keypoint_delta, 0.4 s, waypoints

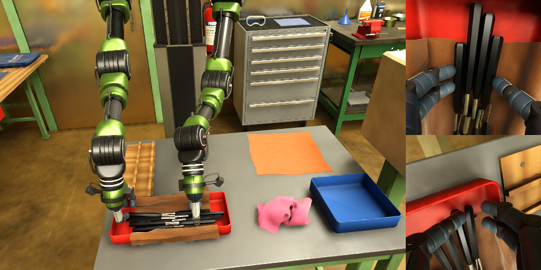R -255 671 641, 3 93 37, 8 -37 93, 18, tips 0 -18 145, 12 18 146, -12 17 147. L -47 684 629, 0 100 1, 8 1 -100, 45, tips 0 32 146, 12 -30 147, -12 -30 147. Base. Camera 1560, -2 54 84, 100 4 0

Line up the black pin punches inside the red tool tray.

R500497505499504487499503496t500499500i500498500m500497499 L500503499500500494499499507t500503499i500496500m500497500 B500500500
